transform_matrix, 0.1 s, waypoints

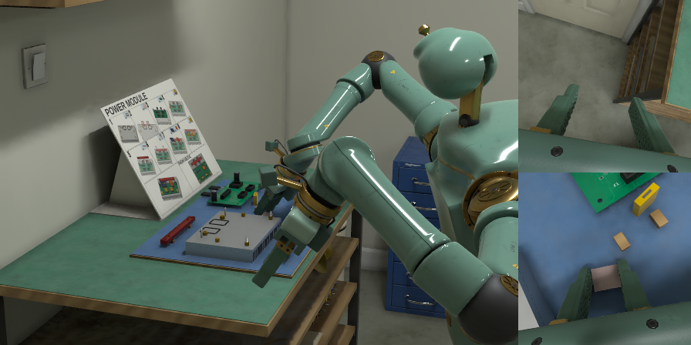R 537 -393 25, 45 -32 -83, -59 -81 0, 31. L 515 346 183, 53 -11 -84, -21 -98 0, 60. Camera 491 1568 702, 3 -96 -29, -100 -3 1
right matrix: 0.672 -0.590 0.447 0.537 -0.495 -0.807 -0.322 -0.393 0.551 -0.004 -0.835 0.025; gripper: 0.031
left matrix: 0.818 -0.214 0.533 0.515 -0.182 -0.977 -0.114 0.346 0.545 -0.004 -0.838 0.183; gripper: 0.060

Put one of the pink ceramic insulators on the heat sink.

right matrix: 0.665 -0.595 0.452 0.537 -0.500 -0.804 -0.323 -0.393 0.555 -0.011 -0.832 0.065; gripper: 0.021
left matrix: 0.816 -0.214 0.536 0.514 -0.177 -0.977 -0.122 0.346 0.550 0.004 -0.835 0.183
